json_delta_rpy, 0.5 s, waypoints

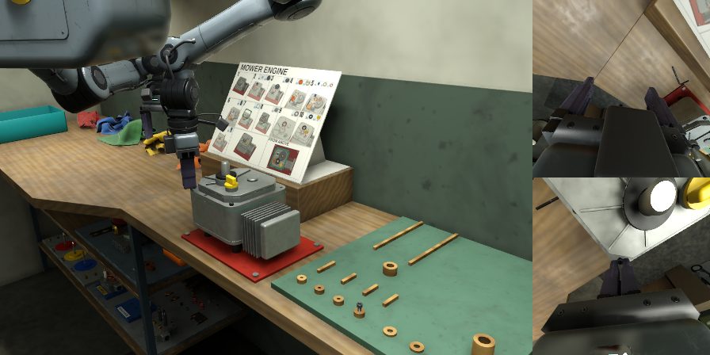R 371 32 148, 0 0 -100, -80 -60 0, 9. L 591 229 193, 0 0 -100, 0 -100 0, 94. Base. Camera -512 -499 521, 88 34 -34, 34 -94 -4

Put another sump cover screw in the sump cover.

{"right": {"position": {"x": 9.0, "y": 2.0, "z": -1.1}, "rotation": {"roll": 0.3, "pitch": 0.1, "yaw": -51.9}, "grip": 0.07}, "left": {"position": {"x": -0.4, "y": 0.1, "z": -0.1}}, "base": {"forward": 0.0, "left": -0.1, "turn_left": 0.0}}
